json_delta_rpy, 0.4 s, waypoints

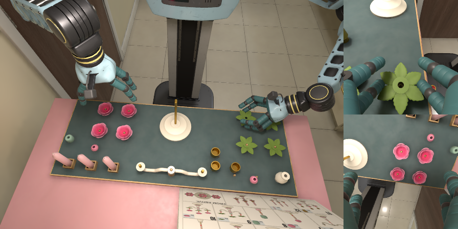R 472 -199 244, 0 0 -100, 19 -98 0, 112, tips 19 -66 131, 19 66 131, -19 66 131, -19 -66 131. L 398 223 59, 1 -79 -62, -100 -1 0, 43, tips 19 30 131, 19 -29 131, -19 -32 131, -19 32 131. Base. Camera 768 4 696, -48 -5 -87, -10 100 -1

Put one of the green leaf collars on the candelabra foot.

{"right": {"thumb": {"thumb_x": 0.0, "thumb_y": 0.1, "thumb_z": 0.0}, "index": {"index_x": 0.0, "index_y": -0.1, "index_z": 0.0}, "middle": {"middle_x": 0.0, "middle_y": -0.1, "middle_z": 0.0}, "ring": {"ring_x": 0.0, "ring_y": 0.1, "ring_z": 0.0}}, "left": {"position": {"x": 11.5, "y": -111.7, "z": 100.5}, "rotation": {"roll": -0.1, "pitch": 0.0, "yaw": -0.1}, "thumb": {"thumb_x": 0.0, "thumb_y": 0.1, "thumb_z": 0.0}, "index": {"index_x": 0.0, "index_y": -0.1, "index_z": -0.1}, "middle": {"middle_x": 0.0, "middle_y": 2.8, "middle_z": -0.5}, "ring": {"ring_x": 0.0, "ring_y": -2.8, "ring_z": -0.4}}, "base": {"forward": -0.2, "left": -0.2, "turn_left": 0.0}}
